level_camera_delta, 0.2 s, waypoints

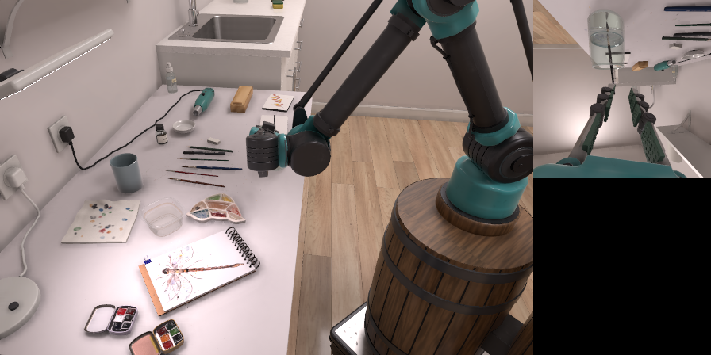R -2 520 941, 3 32 95, -96 -24 11, 28. Camera 668, 0 59 81, 100 0 0

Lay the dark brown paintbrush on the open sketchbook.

R487500490489509512499
